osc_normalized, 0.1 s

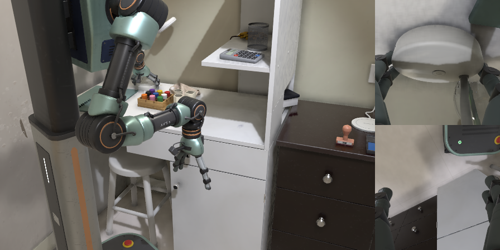R 204 -260 762, 0 0 -100, 0 100 0, 126, tips 0 -75 146, 12 74 147, -12 74 147. L 593 565 772, 46 34 -82, -60 80 0, 109, tips 0 64 147, 12 -63 147, -12 -62 147. Base. Camera -497 -1093 1462, 57 70 -43, 77 -64 -2

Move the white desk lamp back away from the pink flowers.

[0.000, 0.000, 0.000, 0.000, 0.000, 0.000, -1.00, 0.000, 0.000, 0.000, 0.000, 0.000, 0.000, 0.000, 0.000, 0.000, 0.000, -0.002, 0.010, 0.000, 0.000, 0.000, -0.48, 0.000, 0.000, 0.000, 0.000, 0.000, 0.000, 0.000, 0.000, 0.000, 0.000, 0.000, 0.000]
